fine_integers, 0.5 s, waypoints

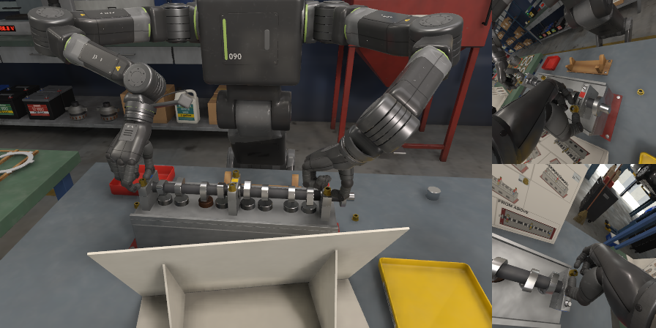R 474 -191 160, -1 1 -100, 98 -18 -1, 9, tips 18 30 106, 18 65 108, 6 43 74, -10 40 66, -22 39 59. L 471 202 161, 0 0 -100, 64 76 0, 10, tips 18 -29 107, 18 -65 108, 6 -44 74, -10 -41 66, -22 -39 60. Base. Camera 1079 128 582, -86 -13 -50, -13 99 -2
47361,-19081,16004,-24002,-20077,-37,908,1772,2983,10627,1776,6469,10796,611,4313,7423,-953,4037,6626,-2154,3882,5938,47089,20213,16053,-10781,-29503,26,970,1756,-2942,10651,1804,-6452,10837,647,-4372,7399,-983,-4063,6609,-2151,-3891,5955,0,0,0

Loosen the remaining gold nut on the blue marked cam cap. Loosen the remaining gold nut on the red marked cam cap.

47001,-18949,16012,-31172,-3559,75,960,1774,3059,10633,1708,6413,10723,609,4324,7445,-960,4052,6560,-2088,3877,5793,46809,20137,15992,-25213,-18777,-101,945,1777,-2967,10647,1802,-6453,10833,648,-4374,7411,-988,-4092,6560,-2130,-3887,5960,19,8,1
